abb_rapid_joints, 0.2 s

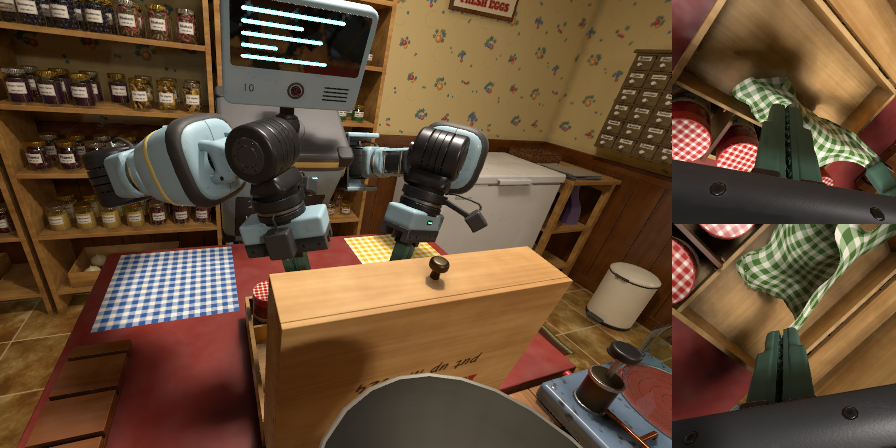R joints 134 18 -77 66 -84 92 -103, 640 -68 164, 16 26 -95, 42 86 31, 2. L joints 140 21 -87 68 -76 86 -104, 638 82 162, 17 -27 -95, 43 -85 31, 2. Torso joints 313. Base. Camera 1002 -179 468, -83 34 -45, 33 94 11
T_ROB_R: MoveAbsJ [134.5,17.7,-76.6,66.0,-84.3,91.8,-103.1], vmax, fine, tool0;
T_ROB_R: g_MoveTo 1.8;
T_ROB_L: MoveAbsJ [139.7,20.9,-86.6,68.4,-76.2,86.0,-103.6], vmax, fine, tool0;
T_ROB_L: g_MoveTo 1.5;
Set_torso [312.7];
Set_base [0.0,0.0,0.0];

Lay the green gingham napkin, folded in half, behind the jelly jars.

T_ROB_R: MoveAbsJ [133.1,16.7,-77.5,63.7,-87.1,88.4,-105.2], vmax, fine, tool0;
T_ROB_R: g_MoveTo 4.6;
T_ROB_L: MoveAbsJ [138.0,19.9,-87.3,65.6,-78.6,83.1,-105.7], vmax, fine, tool0;
T_ROB_L: g_MoveTo 0.0;
Set_base [0.1,0.0,0.0];
